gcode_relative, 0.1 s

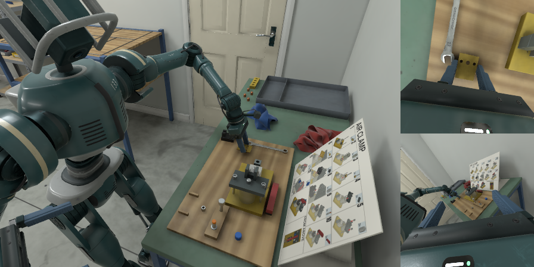R 293 -302 1149, 57 82 -7, 77 -57 -30, 110. L 450 369 884, 33 0 -94, -2 -100 0, 45. Base. Camera 600 -424 1542, -33 73 -60, 92 39 -3

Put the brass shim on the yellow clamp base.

T2 G91 G1 X0.0 Y0.0 Z0.0 A0.0 B0.0 C0.0 S33.5
